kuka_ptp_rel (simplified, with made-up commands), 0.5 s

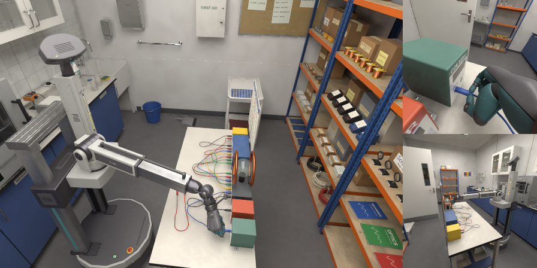R joints 19 85 267 -36 -54 98, 856 -356 29, 48 -3 -88, -6 -100 0, 0, tips 15 37 104, 20 54 102, 7 32 74, -8 28 67, -17 30 58. Torso joints 611. Base. Camera 772 -1039 1152, -5 81 -59, 100 6 1

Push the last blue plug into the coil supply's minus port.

PTP_REL {A1 0.13, A2 -0.02, A3 -5.7, A4 0.05, A5 0.12, A6 -0.09}
SET_thumb({thumb_x -1.9, thumb_y -10.4, thumb_z 6.0})
SET_index({index_x -2.7, index_y 10.7, index_z 7.8})
SET_middle({middle_x 0.1, middle_y 0.5, middle_z 3.9})
SET_ring({ring_x -0.8, ring_y 1.4, ring_z 4.7})
SET_little({little_x -0.6, little_y 1.1, little_z 2.5})
SET_base({forward 0.3, left 0.0, turn_left 0.04})
